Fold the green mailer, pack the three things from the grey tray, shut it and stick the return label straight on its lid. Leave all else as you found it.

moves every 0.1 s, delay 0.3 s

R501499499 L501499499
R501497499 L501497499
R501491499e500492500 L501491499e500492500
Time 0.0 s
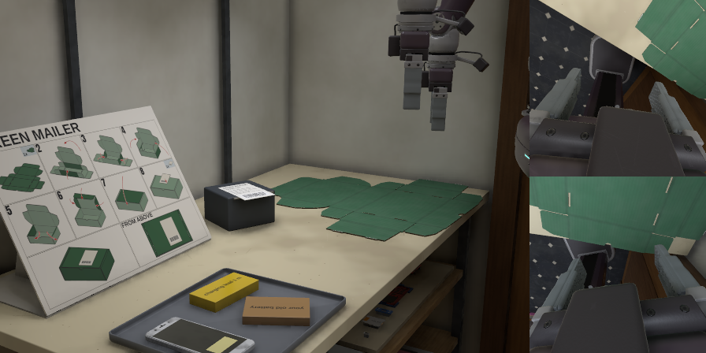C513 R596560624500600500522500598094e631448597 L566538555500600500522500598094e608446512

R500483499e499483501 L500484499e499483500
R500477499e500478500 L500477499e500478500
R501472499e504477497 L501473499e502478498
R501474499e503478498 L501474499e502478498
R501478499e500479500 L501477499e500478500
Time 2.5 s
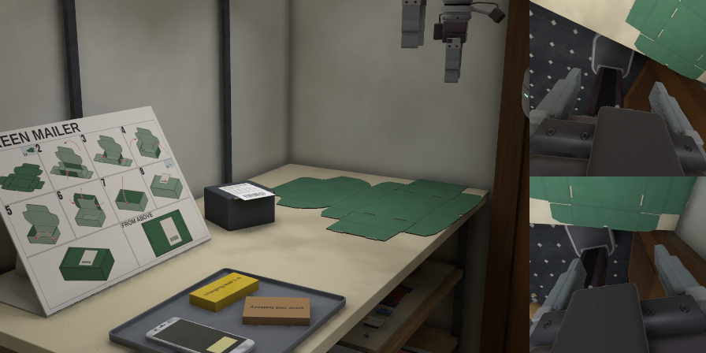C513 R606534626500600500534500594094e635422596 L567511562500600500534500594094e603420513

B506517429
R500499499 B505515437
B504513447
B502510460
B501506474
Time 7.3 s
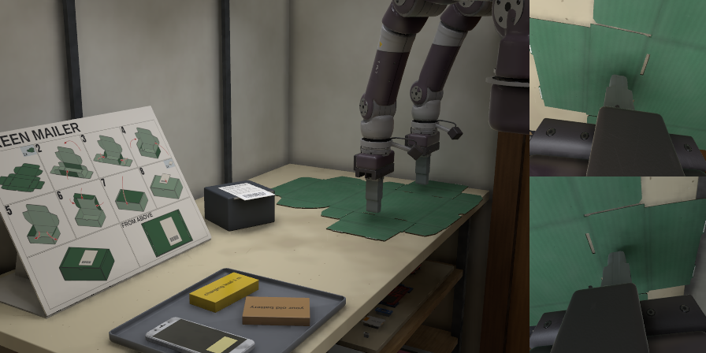C513 R599605663500600500557500582000e619489632 L559605604500600500558501582000e571489569

L500503499
R500500499
hold
hold
R499500497500501500500 L498501497
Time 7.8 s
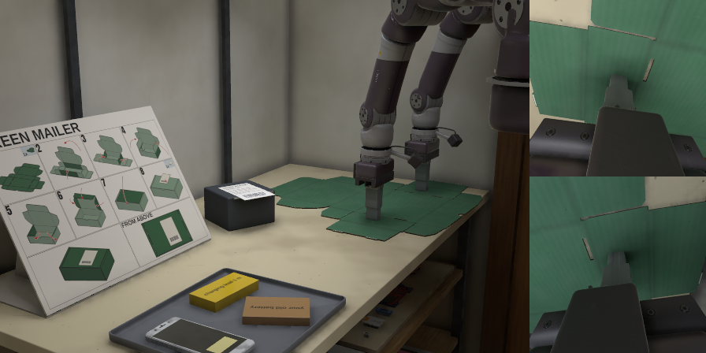C513 R599608663500600500557500582000e619491632 L559608603500600500558500582000e571491569

R498501494 L496501495
R495501491500501500500 L492501493500501500500
R493501489499501500500 L490501491500502500500
R493501488499502500500 L489501491500502500500
R492501489500502500500 L488501491500502500500
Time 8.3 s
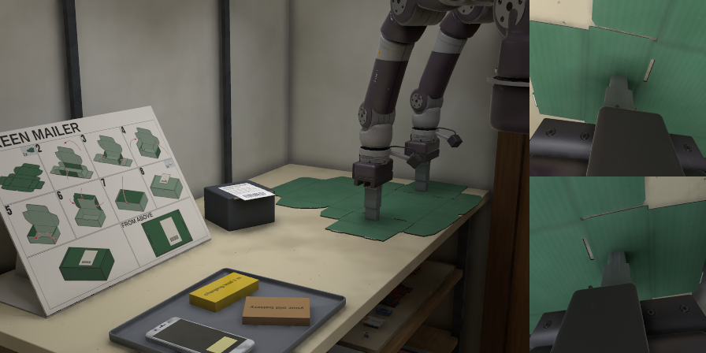C513 R599608662500600501558500581000e619491632 L558608603500600500558500582000e570491569

R492501489500502500500 L488501492500502500500
R492501489 L489501492
R493501489499502500500 L489501492500501500500
R493501489 L489501493500502500500
R492501489500502500500 L488501492500502500500
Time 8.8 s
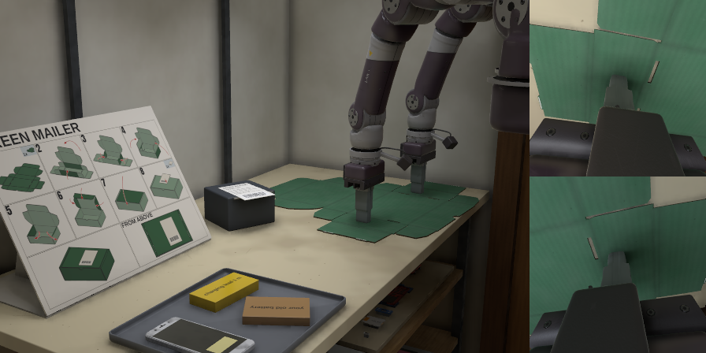C513 R594608657500600501561500579000e615490629 L552608599500600500561500579000e565490567

R491501490 L488501492500502501500
R492501490500501500500 L488501492
R493501490499502500500 L489501492500502500500
R493501489 L489501492
R492501489500502500500 L489501492500502500500
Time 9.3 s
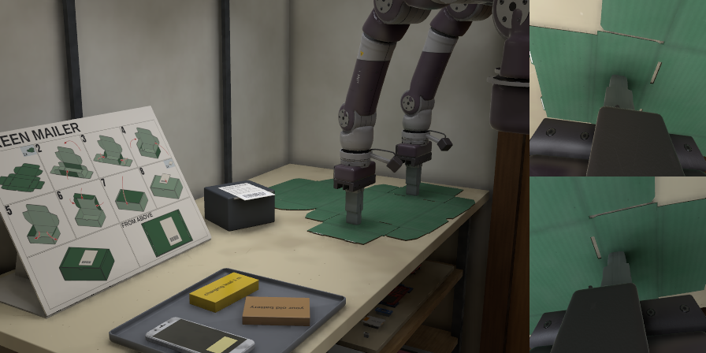C513 R591608653500600501563500577000e612490627 L547608596500600501563500577000e562490565

R493501491 L490501493
R495501493 L493501495
L496501497
hold
hold
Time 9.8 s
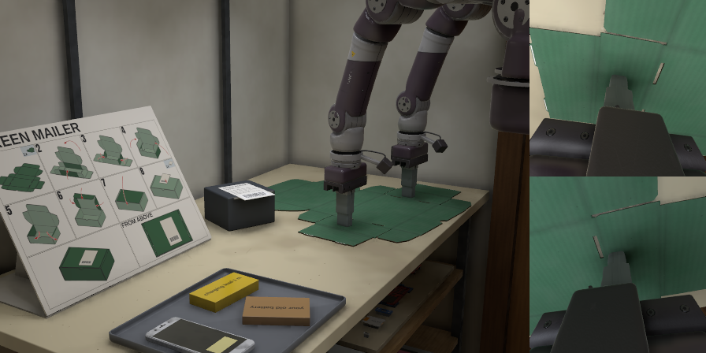C513 R587608648500600501566500575000e609489624 L541608593500600501565499576000e558490563

R502489499 L500490498
R507478498499500499500 L503479494499500500500
R523474496498500498500 L512474481498500499500
R541479492497499496500 L523479465497499497500
R552487490496499495500 L530487457496499495500
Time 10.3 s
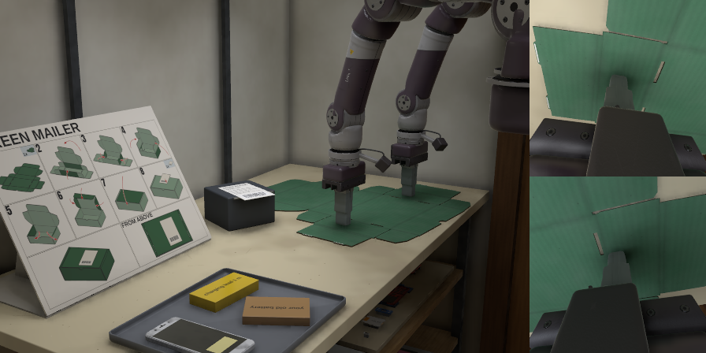C513 R588604648500600500566500575000e610485623 L541604592500600500565500576000e558486562

R555494490495499494500 L531494455495499494500
R549498492495499494500 L527498460495499494500
R540499493496499495500 L522499466496499495500
R529499494498499496500 L516499475497499496500
R521498496499499497500 L511499482
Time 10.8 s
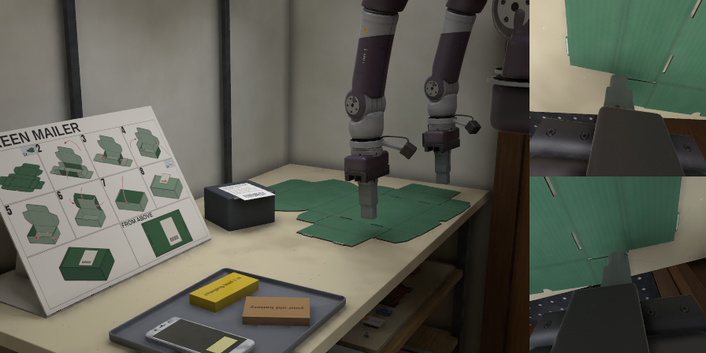C513 R612598643508599493565500576000e621476628 L554598572508599493564500577000e559475558

R511498498 L506499490499500499500
hold
hold
L500500499
hold
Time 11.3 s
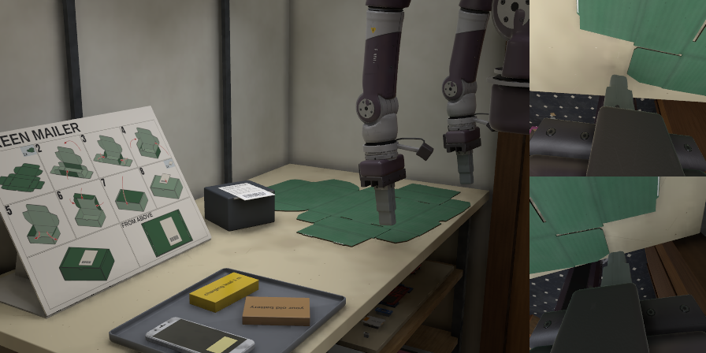C513 R622598642512599490564500577000e625475629 L559598564511599491564500577000e560473557

hold
R501508498500501500500 L499507500
R501516497 L497515501500501499500
R501518498499501500500 L497518501
R500515498 L499517500500500500500
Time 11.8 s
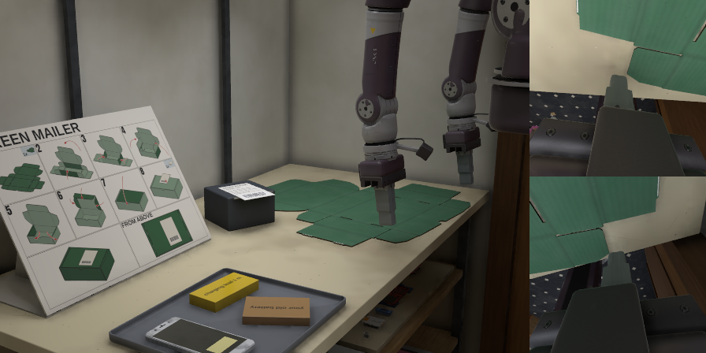C513 R622598642512599490564500577000e625475629 L559598564512599490564500577000e560473557

R500512499 L500513499
R501509499 L501509498
R501506499 L500506499
R500505498 L500505499
L500503499
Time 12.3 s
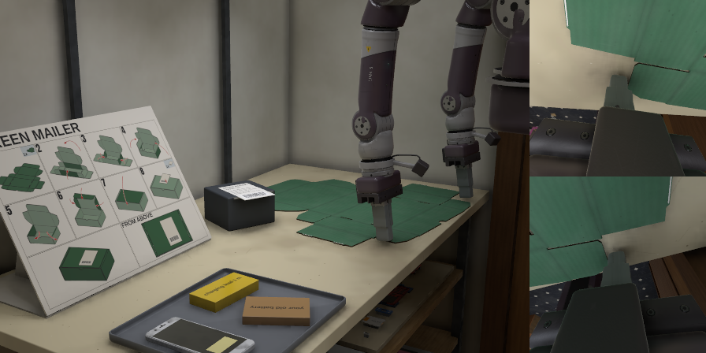C513 R622608642512599489565501576000e624484631 L558607565512599490564500577000e558483559

hold
hold
R499501498 L501501499
R499499498 L501500500
R498499496 L502499501
R497499495 L504499503
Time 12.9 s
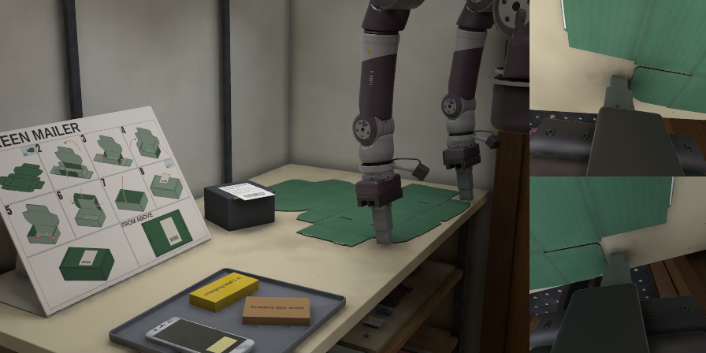C513 R622608641512599489565500576000e624485631 L558608565512599490564500577000e558484559

R497499495 L504499503
R497499495 L504500502
R498498496 L502499501
R499498495 L502498501
R499496495 L502495502
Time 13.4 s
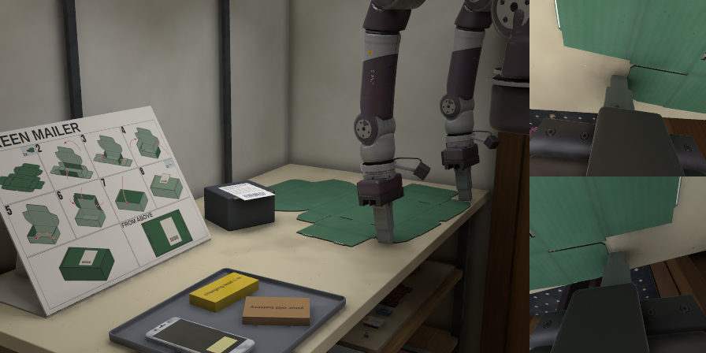C513 R621608640512599489565500576000e623485630 L559608566512599490564500577000e559483560

R499493495 L501492502
R499489495 L502489503
R498486493 L503485505
R495482491 L505481508
R492479487 L507479511
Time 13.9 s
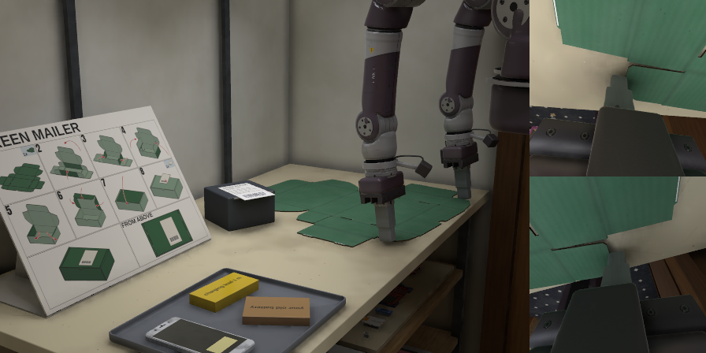C513 R620606640513599490565499576000e623482630 L560606566512599489564501577000e560481560

R489480483 L511480516
R486484479 L514482520
R483489476 L517487523
R481494474 L519493525
R480497476 L519497524
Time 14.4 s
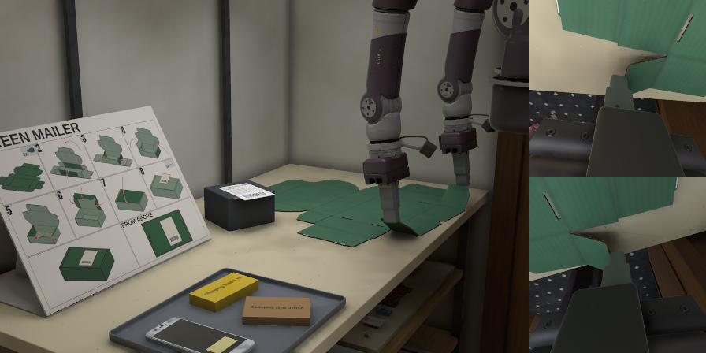C513 R617596636512599491565499576000e620471624 L564596570512599489564501577000e565472561

R481501475500500501500 L519502523
R483508476 L518508520
R485514479 L517513518
R488518483 L514518515
R490520487 L510521512
